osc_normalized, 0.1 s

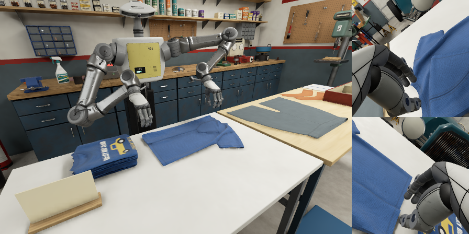R 495 -173 105, 10 0 -99, 99 -1 10, 30, tips 15 28 135, 25 74 135, 6 74 136, -11 74 131. L 498 253 106, 11 0 -99, -99 0 -11, 30, tips 15 -28 134, 25 -74 135, 7 -74 135, -11 -74 131. Base. Camera 1194 -411 450, -79 46 -41, 51 86 -3

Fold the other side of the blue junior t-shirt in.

[0.052, -0.004, -0.002, -0.001, 0.014, 0.000, 0.43, 0.000, 0.000, 0.000, 0.000, 0.000, 0.000, 0.000, 0.000, 0.000, 0.000, 0.000, 0.000, 0.064, -0.020, 0.008, -0.002, 0.019, 0.001, 0.42, 0.000, 0.000, 0.000, 0.000, 0.000, 0.000, 0.000, 0.000, 0.000, 0.000, 0.000, 0.000, 0.000, 0.000, 0.000]
